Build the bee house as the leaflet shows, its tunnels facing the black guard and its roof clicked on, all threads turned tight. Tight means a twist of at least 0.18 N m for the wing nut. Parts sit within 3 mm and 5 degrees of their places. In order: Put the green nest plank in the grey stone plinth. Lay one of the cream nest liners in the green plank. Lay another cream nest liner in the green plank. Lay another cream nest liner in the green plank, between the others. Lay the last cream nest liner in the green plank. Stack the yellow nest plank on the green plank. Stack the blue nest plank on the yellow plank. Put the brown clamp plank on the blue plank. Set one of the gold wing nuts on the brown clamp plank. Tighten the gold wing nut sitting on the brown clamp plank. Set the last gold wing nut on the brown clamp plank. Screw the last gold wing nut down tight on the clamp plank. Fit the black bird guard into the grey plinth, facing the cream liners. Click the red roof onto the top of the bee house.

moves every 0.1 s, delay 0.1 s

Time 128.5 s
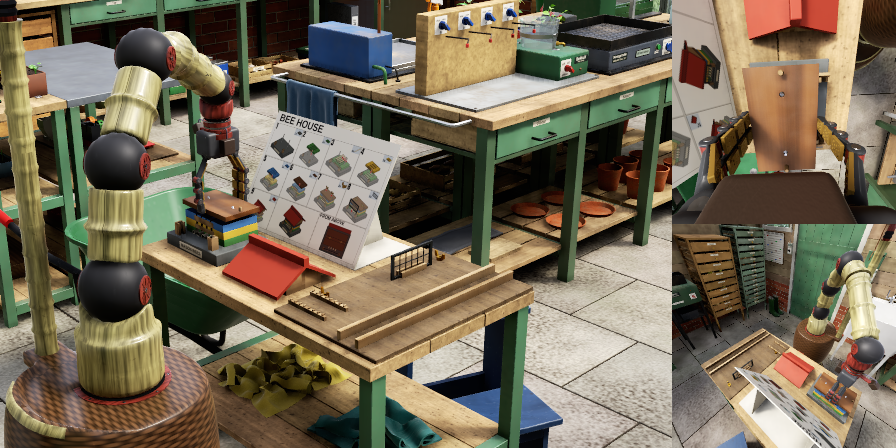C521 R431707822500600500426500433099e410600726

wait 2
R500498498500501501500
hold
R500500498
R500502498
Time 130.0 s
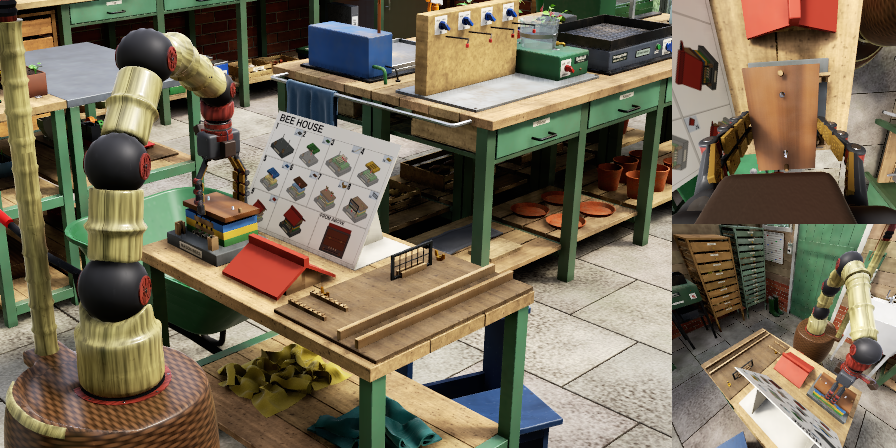C521 R431708822499600500425499434099e410601727

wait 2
R500496498
R500494499501500501500
R500495499502500501500
R500499499
R500503498
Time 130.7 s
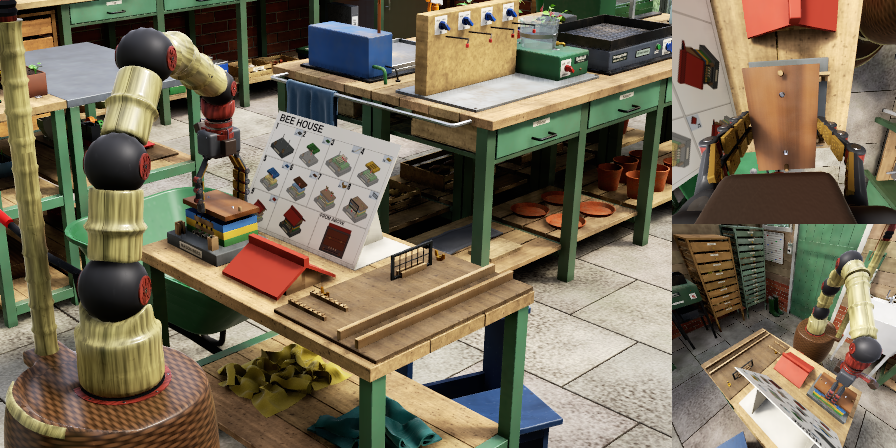C521 R431707822498600501425500434099e410600726

R500504499
R500502499
hold
hold
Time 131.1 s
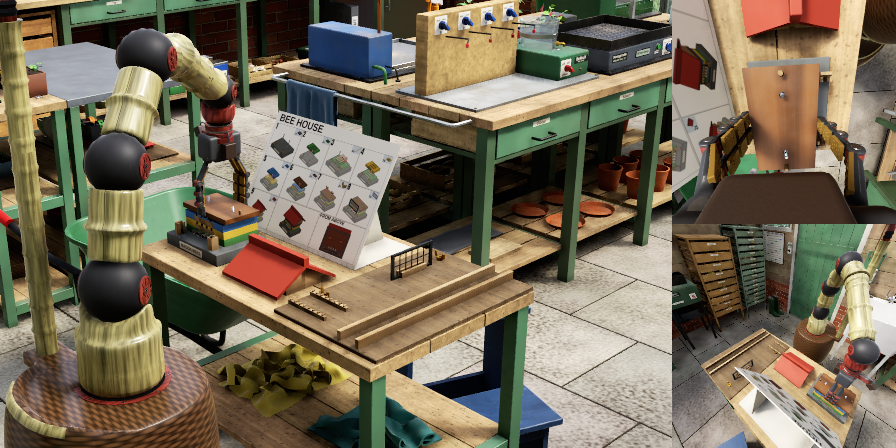C521 R431709822498600501425499434099e411601726

hold
hold
R499500498
hold
R500500498
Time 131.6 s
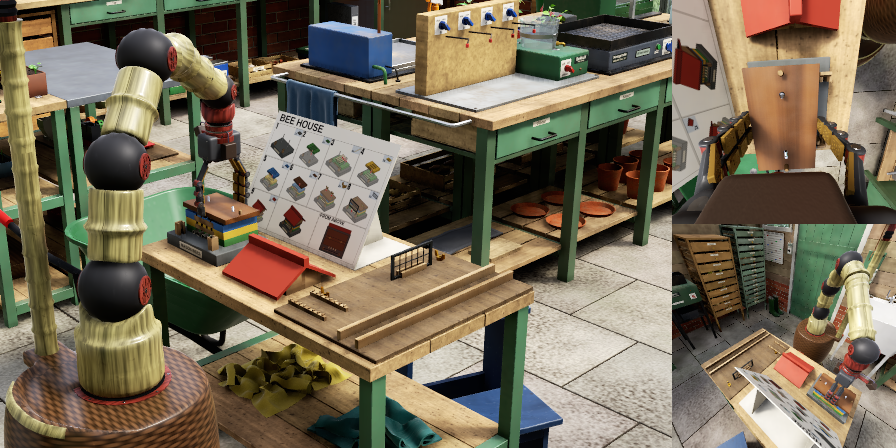C521 R431709822498600501425500434099e411601726

hold
hold
hold
R499498499500500500510
hold
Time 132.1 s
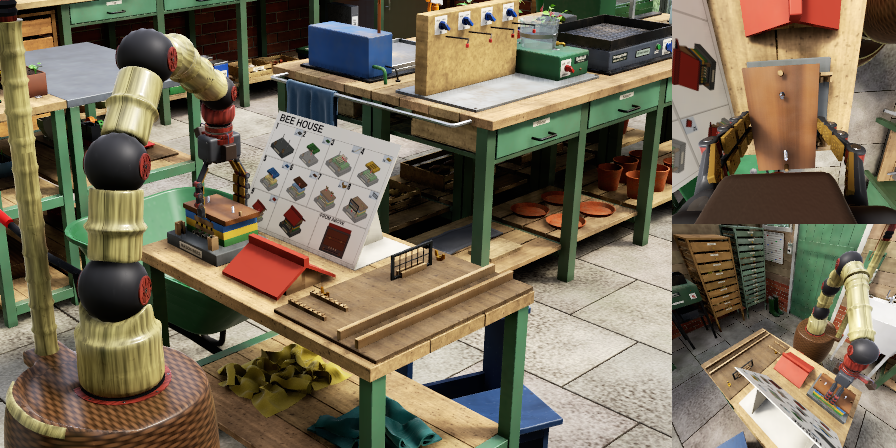C521 R431710822498600501425500434099e411601726

R500498499
hold
hold
hold
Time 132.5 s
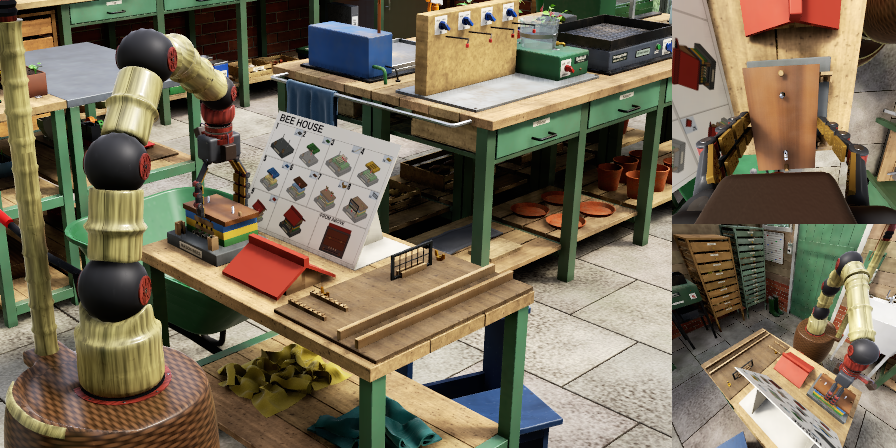C521 R431710822498600501425500433106e411601726

hold
hold
R500489498502500499500
R502479496505500499460
R508473490511500497460
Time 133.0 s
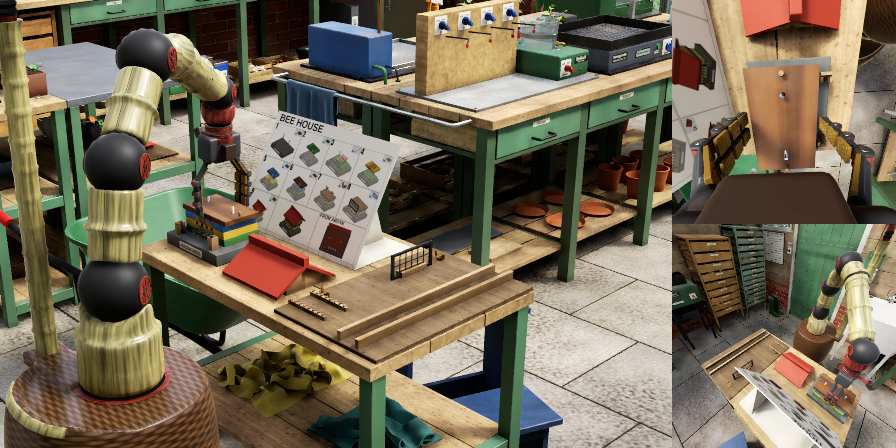C521 R431709822499600502425500434109e410600726

R516475480515501496460
R526477470518502494500
R535480463518502493460
R542484460516502492460
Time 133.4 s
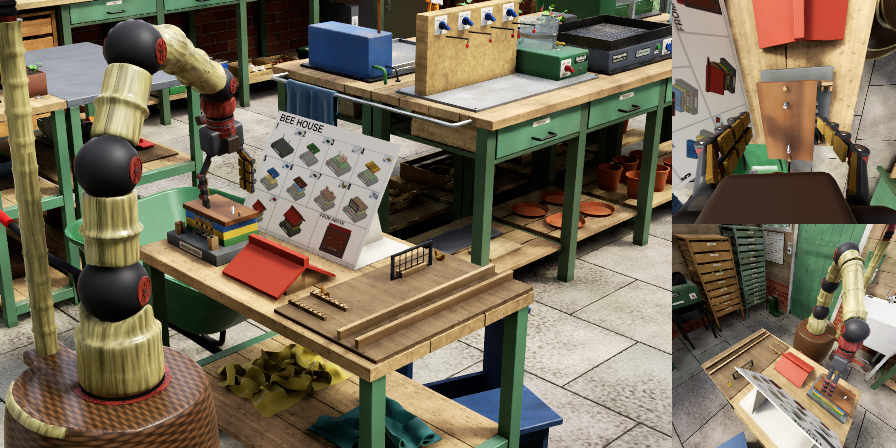C521 R437700816504598521425516436101e408593707

R547487459514503491460
R550490460511504490460
R552491461508504490460
R555493463505504490460
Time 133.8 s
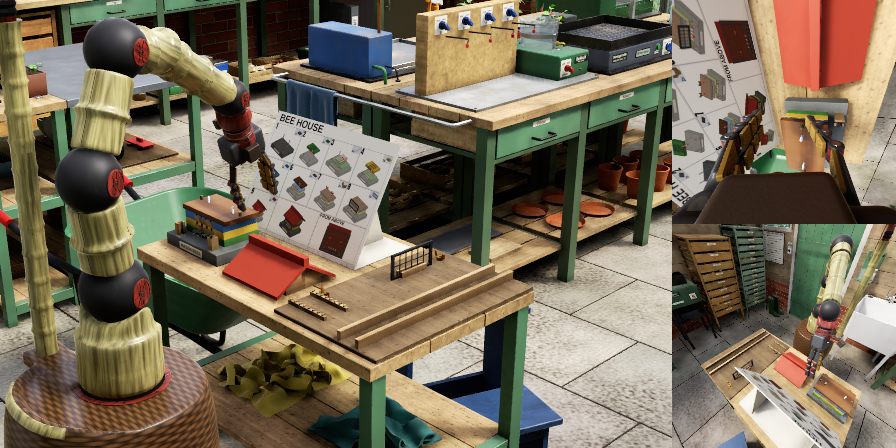C521 R456694800516590540426538444065e404589686

R557494465503504490460
R559496468501504491465
R560496471499505492500
R562498475497505494500
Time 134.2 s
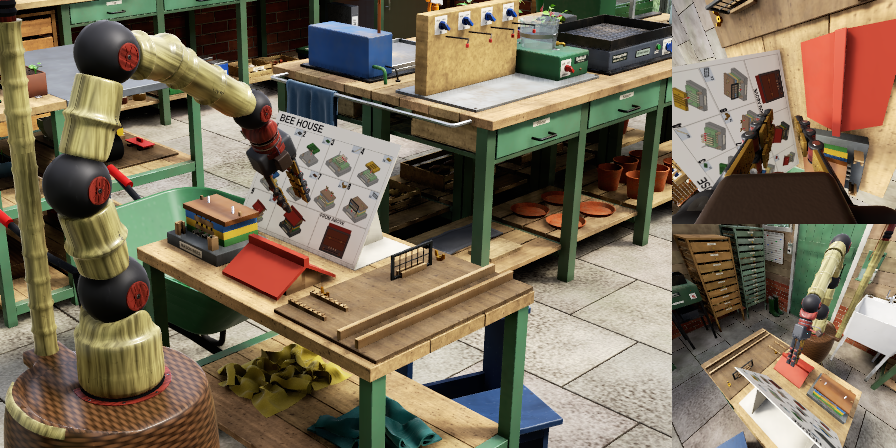C521 R478692787529585545429550451029e403589680

R564499479496505495500
R566499484494504497500
R566500488493504499500
R566501494493504501500
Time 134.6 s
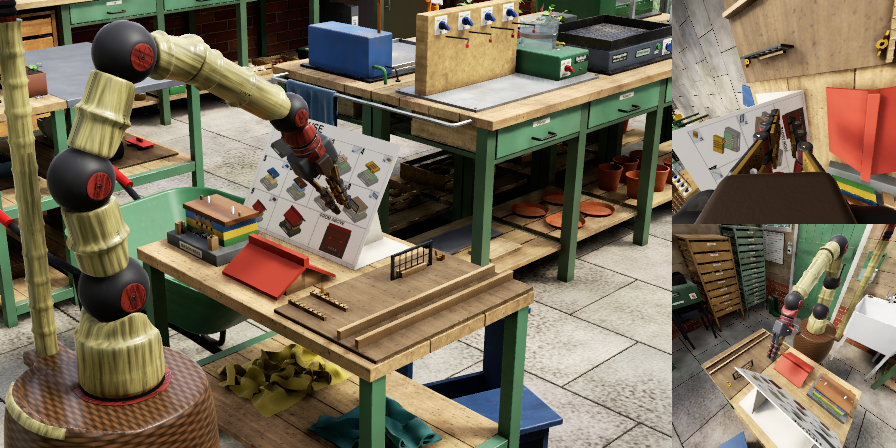C521 R504692779536584539429552453012e411590685

R566503498492504503500
R565504504491503506500
R564505509491503508500
R556506513491503510500
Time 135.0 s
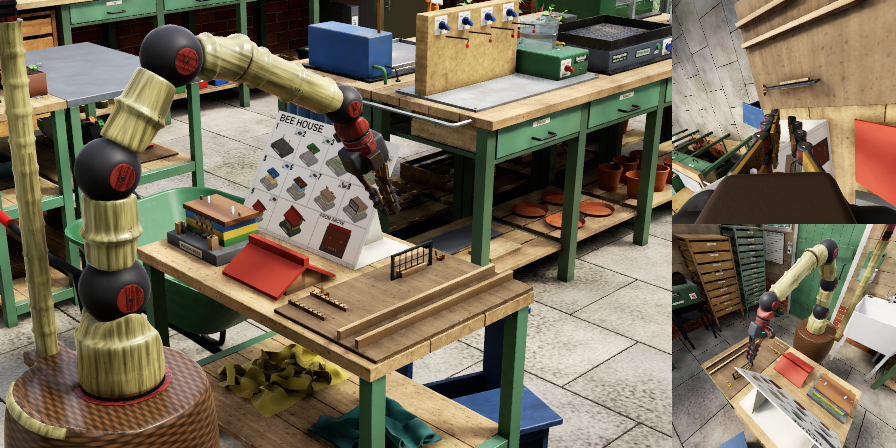C521 R530693778533590528425543450012e430595698

R548506515491502510500
R539505516492502510500
R532506515492502511500
R527507514492501511500
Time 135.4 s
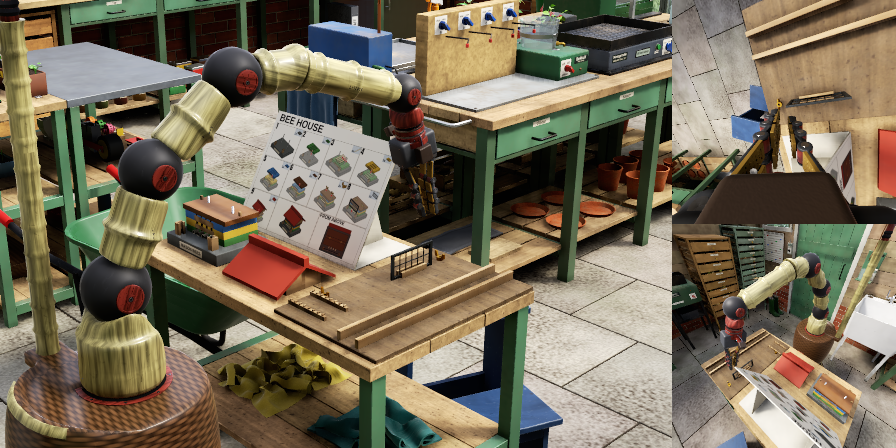C521 R550696785520597515418525448012e453608713

R520510512491501512500
R513513509491501512500
R505521505494500508500
R500528501498500503500
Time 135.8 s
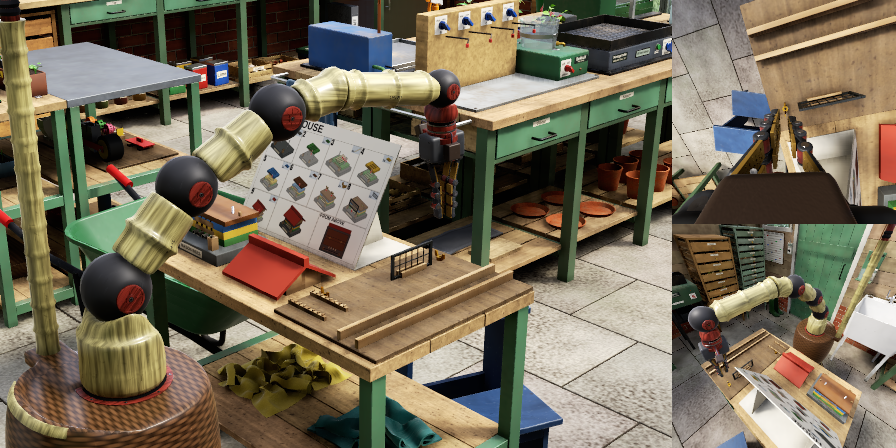C521 R559700790503600502415504448012e472630726

R497531498
R498531498
R499531499
R500527500
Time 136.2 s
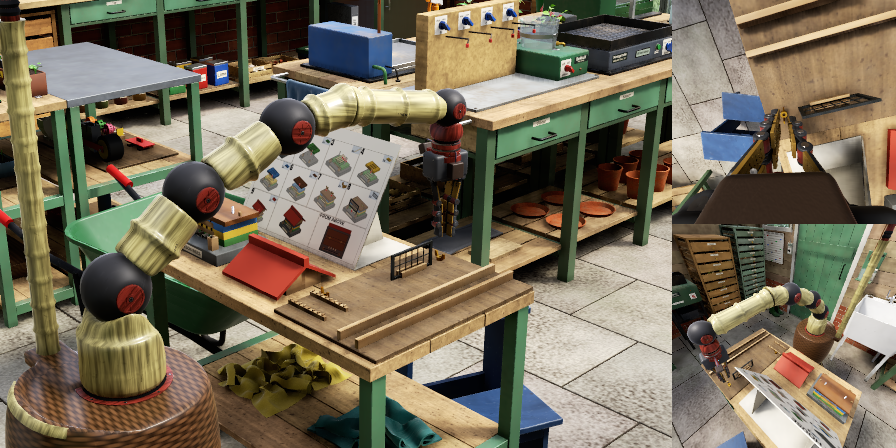C521 R560712790500600500415500448012e475635728

R499516499
hold
Re504519503
Re505521503
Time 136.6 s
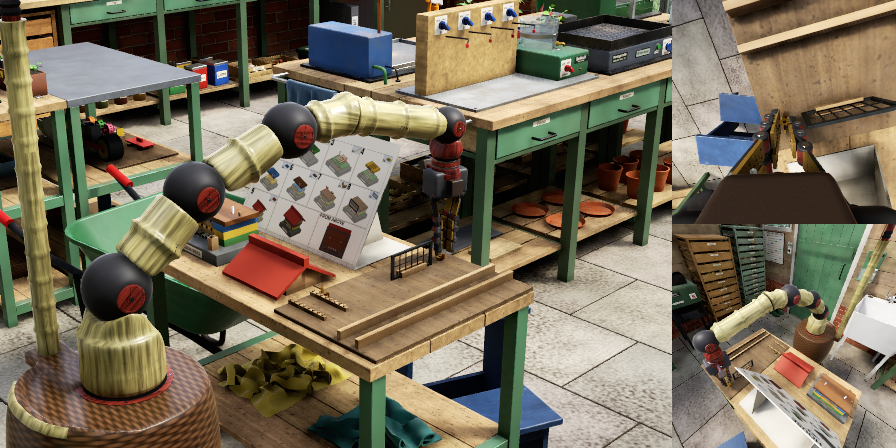C521 R560721790500600500415500448012e475636729

Re505522504
Re505521504
hold
hold
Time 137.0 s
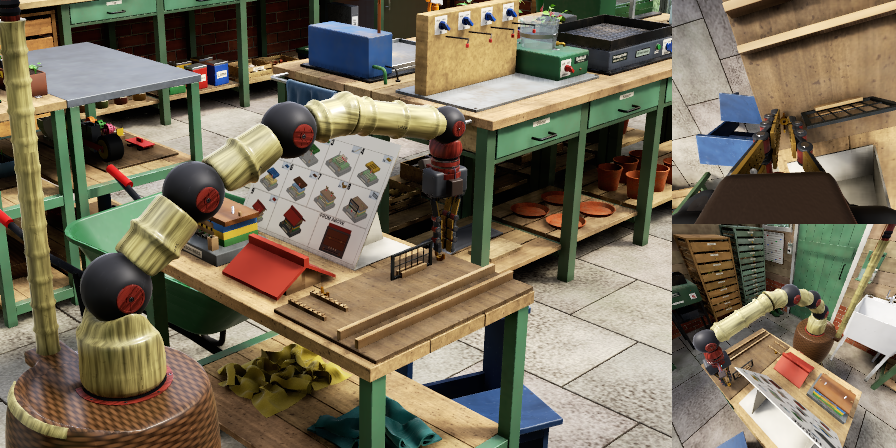C521 R560720790501600500415501448012e475636729

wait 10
R499502499
R499506500
R499508500
R499506499
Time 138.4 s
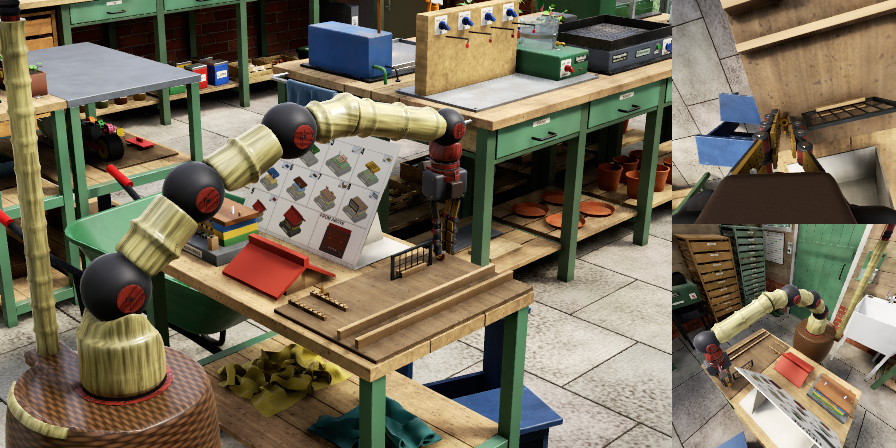C521 R560722791501600500415501448012e475637729

R499503499
hold
R499498499
R499498499500500500488
hold
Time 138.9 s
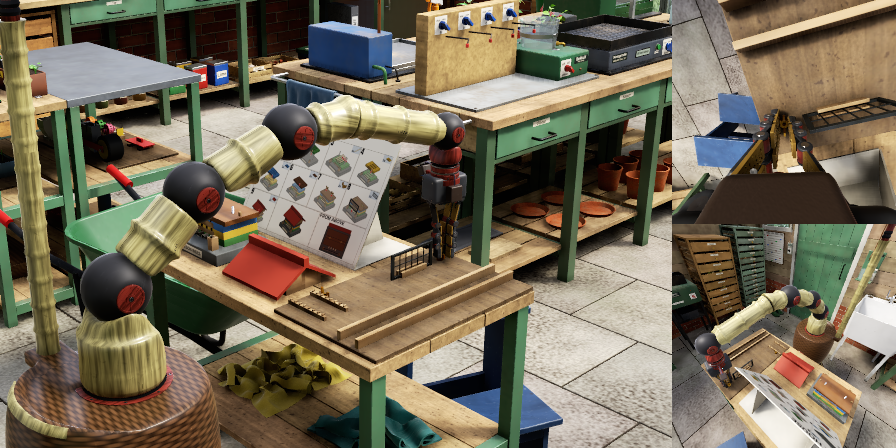C521 R560724791501600500415501448012e475637729

hold
hold
hold
hold
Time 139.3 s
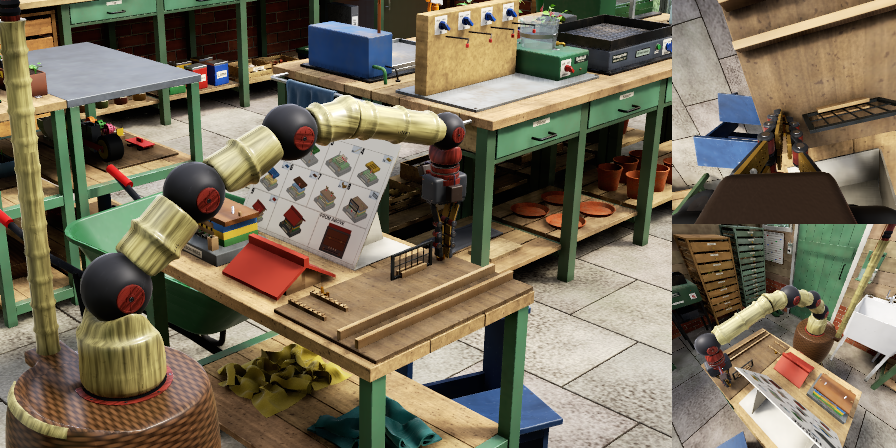C521 R560724791500600500415500448003e475638729

hold
hold
hold
hold
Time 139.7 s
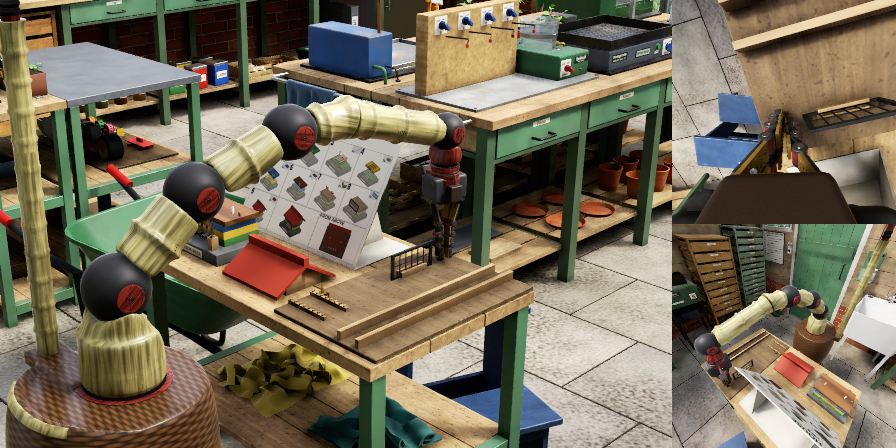C521 R560724791500600500415500448002e475638729

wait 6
R499484499
R499470499
R500455499
R499453498
R499450499500499501500
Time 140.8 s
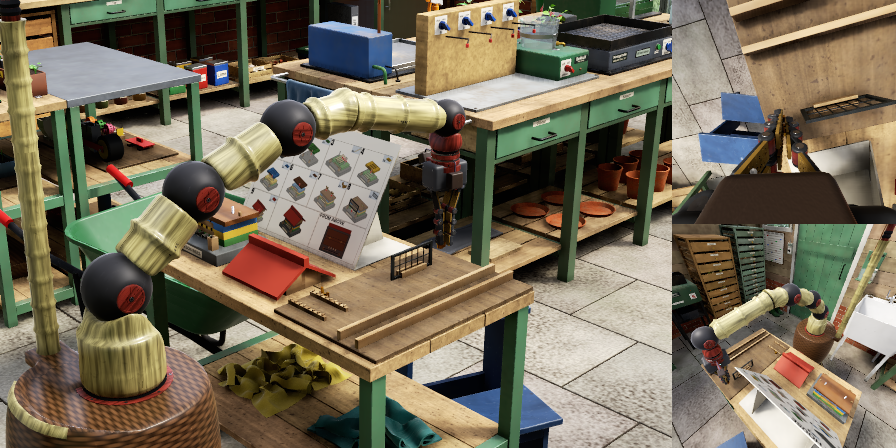C521 R560715791501600500415501448002e474635728

R495451498500497501500
R481461494500491500500
R464473490500485500500
R450481488500481500500
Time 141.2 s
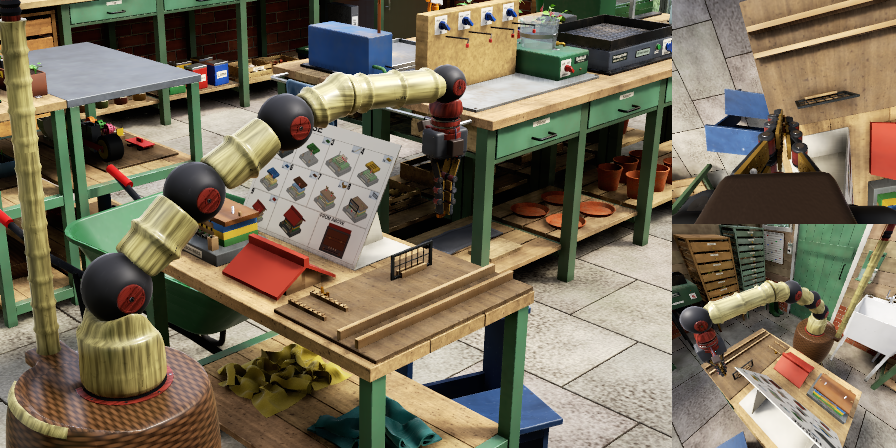C521 R557697790500600501417500444002e472630727

R440485489500478500500
R434489492500475501500
R431492495499474501500
R431492499499473501500
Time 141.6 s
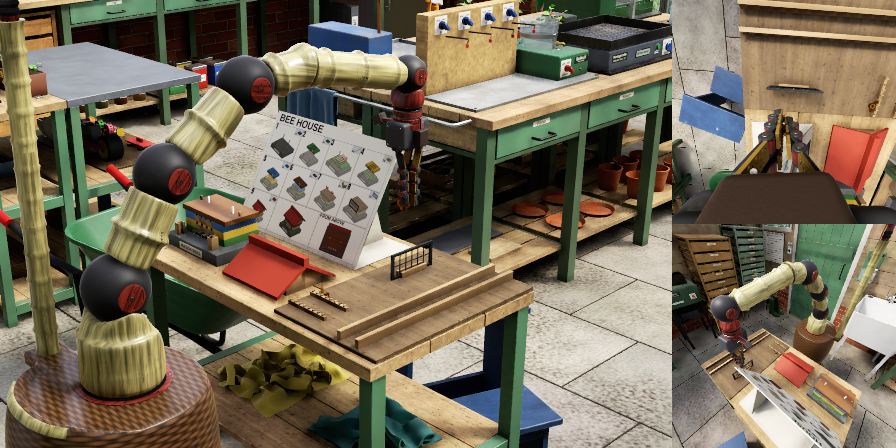C521 R535691786501600501438501422002e453610718

R431494503500472501500
R432494507500471501500
R432496510500471501500
R433496514500471501500
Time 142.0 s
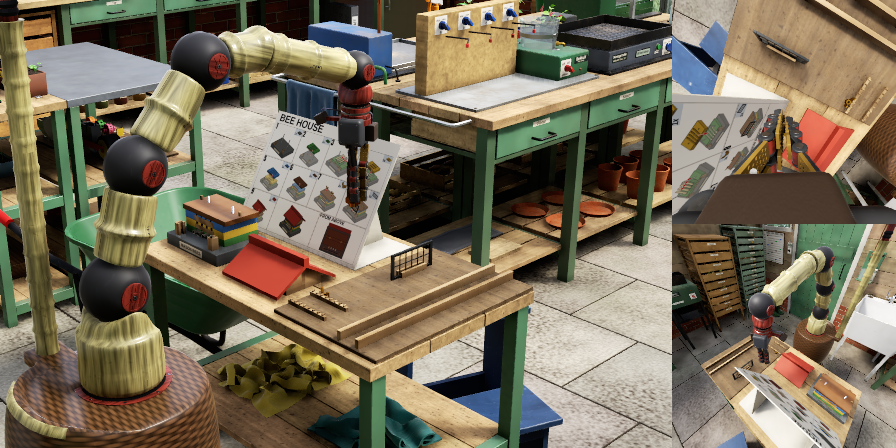C521 R507689786501600501472501404002e435599711

R433497518500470501500
R434497521500470501500
R435498524500470501500
R437499528500470502500
